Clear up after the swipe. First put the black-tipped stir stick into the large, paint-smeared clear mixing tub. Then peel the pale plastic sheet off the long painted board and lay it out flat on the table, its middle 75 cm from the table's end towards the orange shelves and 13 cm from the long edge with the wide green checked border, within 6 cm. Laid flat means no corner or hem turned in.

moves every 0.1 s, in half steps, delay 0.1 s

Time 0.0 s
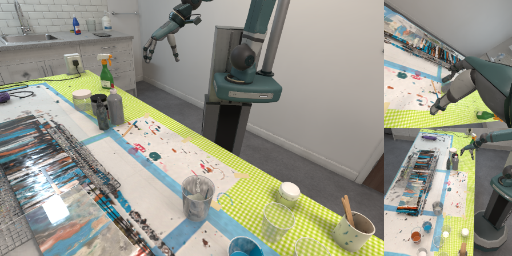C532 R476552456500600499407500463096t515488623i521606624m504606625e579471502

hold
Rm500498500
Ri498500500m500481499
Ri496500500m500456485
Ri495500500m501444462
Ri496500500m502456456
Rm502480467
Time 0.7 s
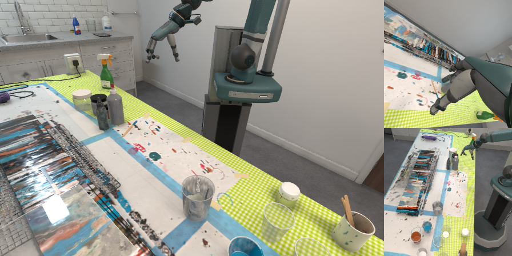C532 R476552456500600499407500463074t515488623i517605624m505549593e579471502

Rm501495485
Rm501498493
Rm500500495
R500506500m500500496
R500520500e500518500
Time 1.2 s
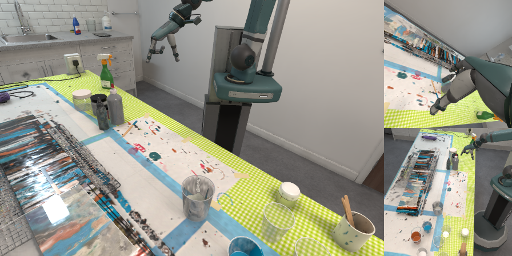C532 R476552456500600499407500463072t515488623i516605624m506544575e579471502

R500536500e500536500
R500546500e500546500
R500540500e500544500
R500530500e503536501
hold
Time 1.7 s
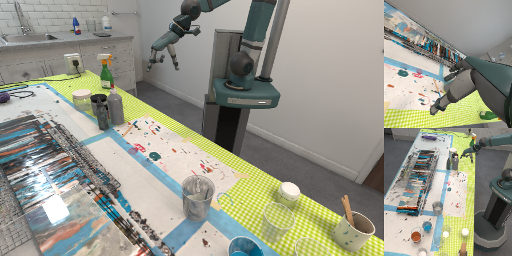C532 R476562456500600499407500463072t515488623i516605624m506544574e579481502

hold
hold
hold
hold
R486510479498496505500t500508501i500487501
R468520458497492510500t500512501i500485501
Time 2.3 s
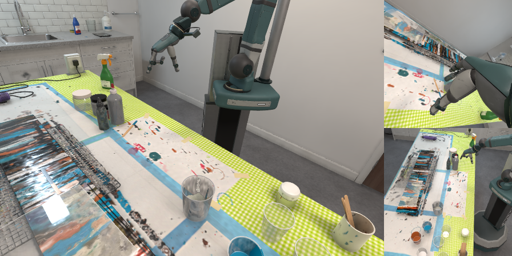C532 R476563454499600499407498462069t515489623i516603625m506544574e578481501

R452530437494490513500t500513501i500492501
R443536423492488518500t500506500i500496500
R440540415490488519500t500502500
R439540413490488519500t500504501i500491501m500500499
R439542412492488518500t500502500i500499500m500499500
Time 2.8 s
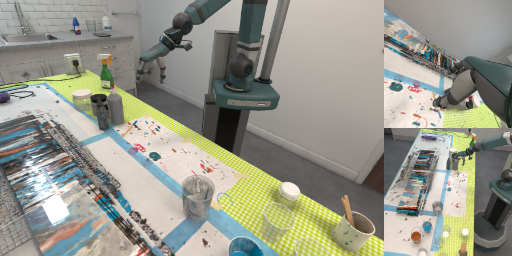C532 R462571438487599493412485455052t515500624i516591625m506544574e558480493

R439542413491488516500t500502500m500499500
R439544413491490516500m500500501
R439544413492492513500
R437546414493492511500
R437546414493492509500
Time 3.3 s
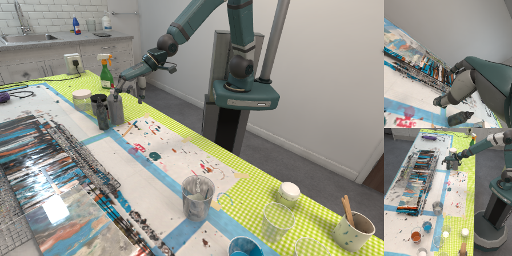C532 R446582415477596485419472448049t515503624i516590625m506543575e536486478

R437548414494494508500
R440548415496494506500
R440548415497494503500
R438550416497494503500
R438550416499494503500
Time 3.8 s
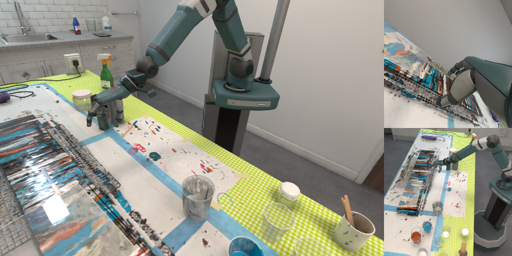C532 R430594394473594480423467445049t515503624i516590625m506544575e518501462

R438550416500494500500
R439550418
R440548422500496500500
R451540435
R465530451500498500500
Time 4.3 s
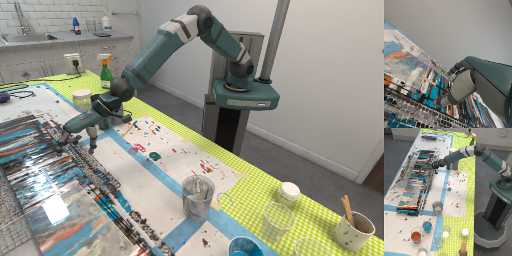C532 R415607373475595480426468441049t515503624i516590625m506544575e506523449

R482514474
R493504492
R497498499499500503500
R500498500
hold
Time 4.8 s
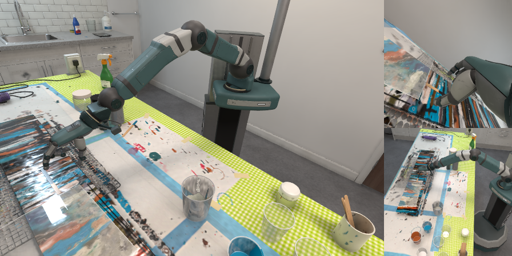C532 R411610368475595480426467441049t515503624i516590625m506544575e504528447

R500502500
R498508501504500494500
R496518499509500488500
R495528498515500482500
R493536498517500477500
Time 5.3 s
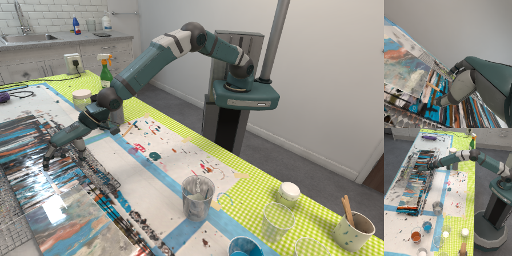C532 R411612368480597484425474439049t515503624i516590625m506544575e503532446

R493538498517500477500
R495538498516500479500
R497534499514500485500
R498532501509500488500
R498528501
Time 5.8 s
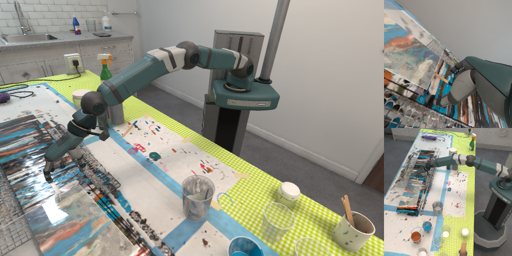C532 R411622368497600498422496437049t515503624i516590625m506544575e499549443

R500522500501500497500
R500512500
hold
R504500505
R508500510
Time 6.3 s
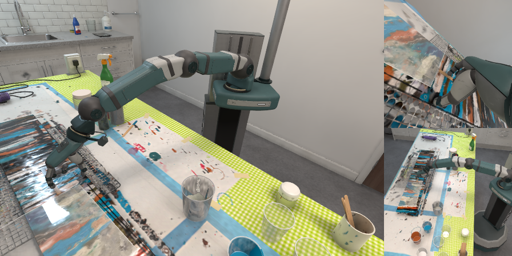C532 R411626368499600499422499438049t515503624i516590625m506544575e498551443

R511498513
R512498515
R514498514
R514500514499502498500
R514500514
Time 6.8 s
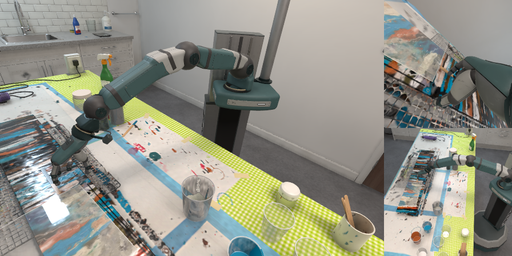C532 R414626372499600499422498438049t515503624i516590625m506544575e500542445

R512500515
R508500510
R503496503
R500484500
R499472498499500503500
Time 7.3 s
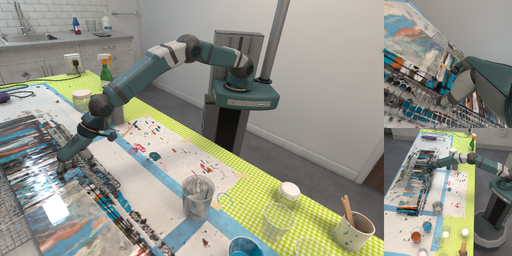C532 R415625374499600499421499438049t515503624i516590625m506544575e500538446

R494468496494500508500
R490470491490500514500
R488478491488500515500
R491484493490500514500
hold
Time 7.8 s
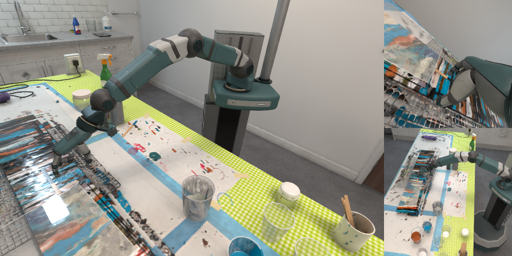C532 R413618372490599492422487439049t515503624i516590625m506544575e502533447

R499498498497500503500
hold
hold
R492512490506500494500t500496500i500504500
R485526482510498488500
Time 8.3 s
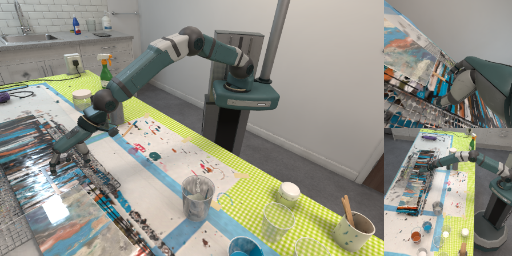C532 R413618372488599490422485439049t515503624i516590625m506544575e501535446

R486538479512498485500
R490538484510500488500
R495532491507500491500
R497524497504500494500
R500514500
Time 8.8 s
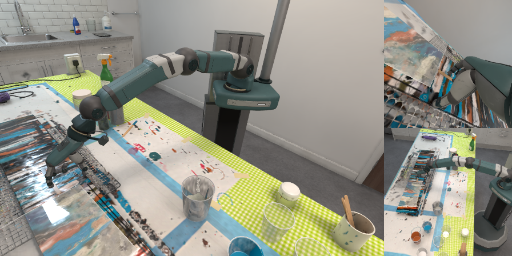C532 R410627368499600500422499438055t515499624i516594625m506544575e498553443

hold
hold
hold
R500504500i499499500
R498506501
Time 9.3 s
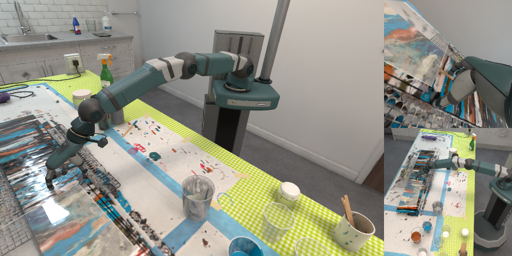C532 R410627368499600499422499438055t515499624i515595625m506544575e498554443

hold
Rt500501500
Ri500499501
hold
R501506502
R504506505i500499500
R508506510t500504500i500498500m500500499
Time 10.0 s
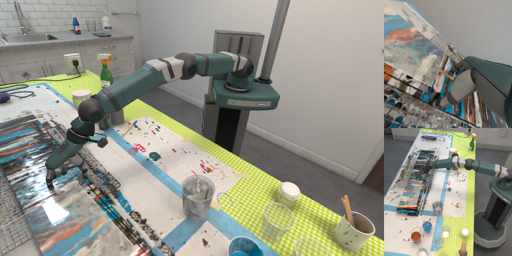C532 R410627368499600499422499438055t515499624i515594626m506544575e498553443

R511506513t500508501i500494501m500500497
R512504517t500507501i500492501
R512504517i501491501m500500497
R515506518t499499500i500495500m500500497
R515506518t499496500i500499500m500500497
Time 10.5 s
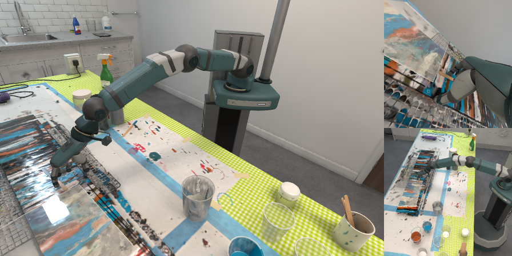C532 R413627371499600499422498438044t516508625i515590626m506544571e499544444

R515506518t500496500i500499500m500500497
R514506516501502497500t500493499i500504499m500500504
R514506514m500500505
R510504511
R505500507
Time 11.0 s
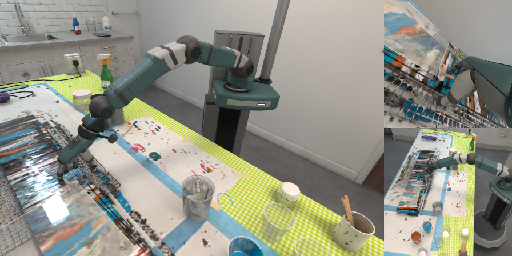C532 R416627374499600499421499438055t515500625i515597625m506544573e500538446

R501488502500500500500i500497501
R497474499499500503500
R494466496494500508500
R491470493490500514500
R488478491488500515500
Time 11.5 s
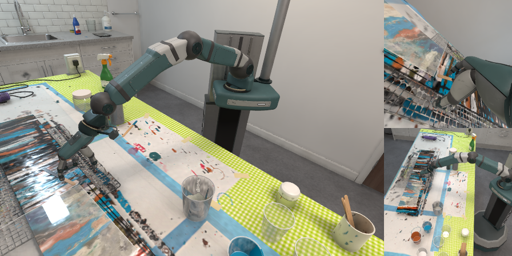C532 R415622374495600496421494438055t515499624i515595625m506544574e502534447

R490484491490500514500
R494492496
R499496498497500503500
hold
hold
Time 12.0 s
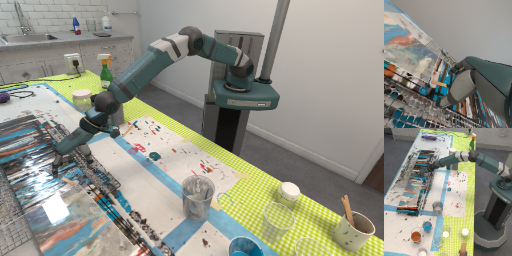C532 R414620373488599490422484439055t515499624i515595625m506544574e502532447

R497502499502498499500t500504500i500495499
R496504495503496501500t500509495i500489489
R496506495503496501500t500512487i500488487
R496506495504496501500t501513483i501489484
R496504495504496501500t501510486i502490490
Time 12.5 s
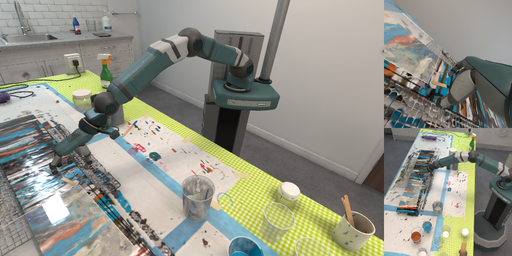C532 R413620372487599492424485437037t515510617i515582615m506544574e502535446

R496504495504496501500t501512493i501490495
R496504495503496503500t501510497i501490498
R497506497503496503500t500505499i500495500
R497504497503496501500i500496500
R498504494504496501500
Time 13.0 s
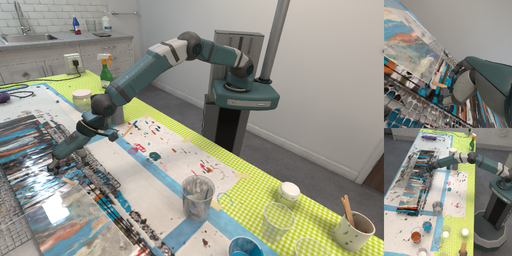C532 R412622371486599495426486434018t517524606i517569608m506544574e501537445

R498504494504496501500i500499500
R496504495503496501500t500501500
R497504497503496501500t501502500i501497499m500500499
R496504495503496501500t501503500i500499500m500500501
R496504495504496501500t500503499i500497499m500500499
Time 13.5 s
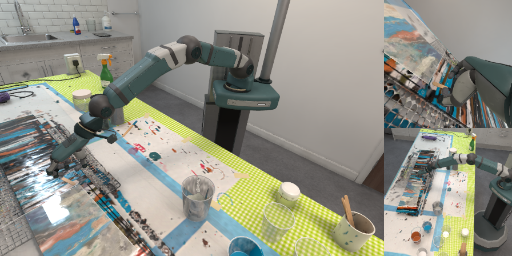C532 R411623370485599498429488431015t517525606i518566607m506544574e500540445

R496508495504496501500t500501500i499501500m500500501
R496512495504496501500
R496514495504496501500
R499518496504496501500
R499524498504498499500
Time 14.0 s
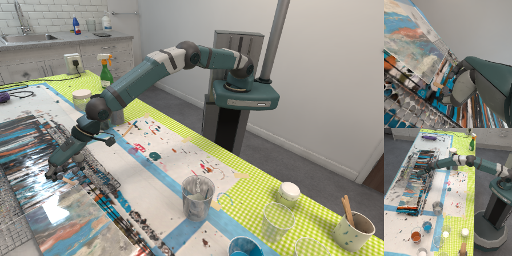C532 R410626369485599501432491428014t517526606i517567607m506544574e499546443

R499524498
R500524500501500497500
R500514500501500497500
hold
hold
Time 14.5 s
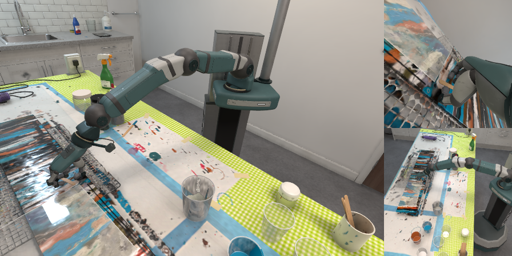C532 R410631368487599503432493427014t517526606i517567607m506544574e499551443

hold
R500500500
R498502501
R498504501
R500504500
hold
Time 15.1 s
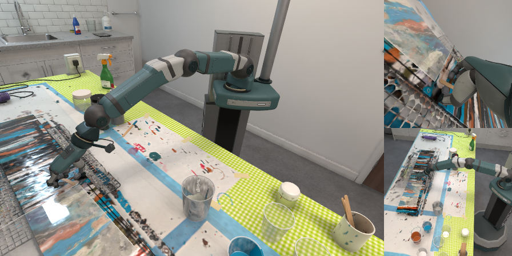C532 R410631368487599503432493427014t517526606i517567607m506544574e499551443

R500504500
R500506500
hold
Rt501500501
hold
hold
Rt501505500i501495500
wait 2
Ri500495500
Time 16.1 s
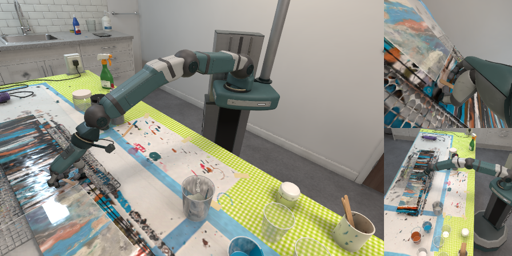C532 R410631368487599503432493427009t517530606i518563607m506544574e499551443

hold
Rt500498501i500496500
Rt500496501i501495500
hold
Ri500495500
